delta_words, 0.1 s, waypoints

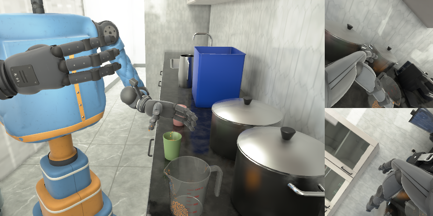R -136 62 438, 59 -14 80, 79 -11 -60, 96, tips 17 -13 122, 29 106 124, 6 107 125, -18 107 121. L 37 331 655, 27 31 -91, -96 -1 -29, 96, tips 17 24 117, 31 -120 115, 6 -121 116, -19 -121 113. Camera 548, 0 38 92, 100 -1 0

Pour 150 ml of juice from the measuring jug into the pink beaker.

done
